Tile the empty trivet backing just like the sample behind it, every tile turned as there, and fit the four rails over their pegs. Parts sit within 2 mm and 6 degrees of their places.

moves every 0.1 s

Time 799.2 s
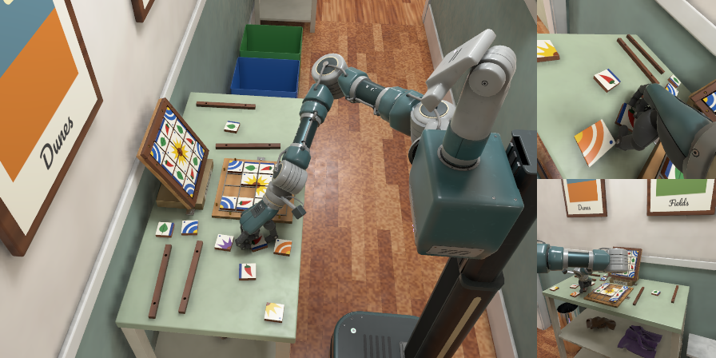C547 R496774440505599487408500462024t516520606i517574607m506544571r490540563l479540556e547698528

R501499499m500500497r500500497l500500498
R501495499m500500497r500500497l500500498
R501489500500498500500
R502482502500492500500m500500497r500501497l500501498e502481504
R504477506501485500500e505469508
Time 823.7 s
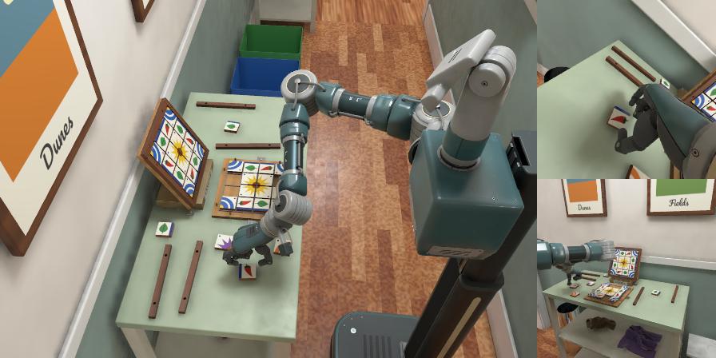C547 R491765418500599490400499496031t515515608i516579609m506543574r490541566l479539559e526694504

R499505496496499499500
hold
hold
hold
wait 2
R500508499
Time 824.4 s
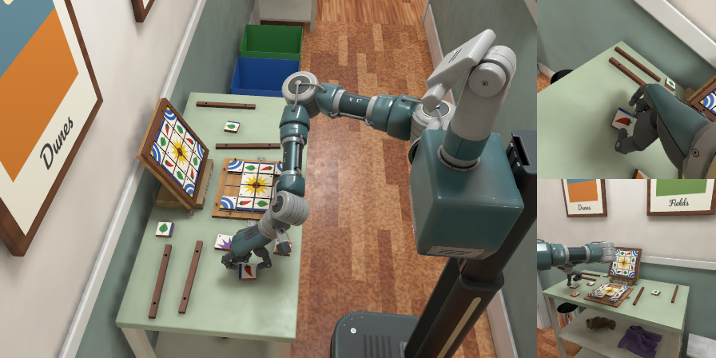C547 R490767417501599486400500495031t515515608i516579609m506543574r490541566l478539560e526696505

R500515499500501500500
R500517499
R501512499t501503499i501498499
R501508499t501508499i501492499
R501504499t501507500i500497500
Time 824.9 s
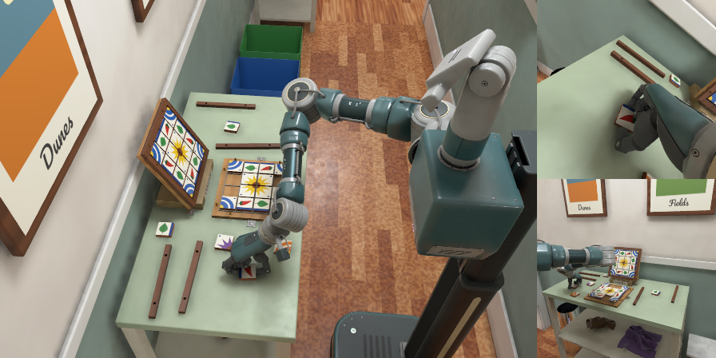C547 R490773417501599486400500496027t516518607i516576608m506543574r490541566l478539560e527700504

Rt500504499i500496499m500500499r500500499l500500499
Rt500506498i501494497m500500497r500500497l501501498
Rt501509497i502490496l501501497
Rm500500497r500500497
Rt501510498i502490497m500500497r500500497l501500498
Ri501490497m500500497r500500497l500500498
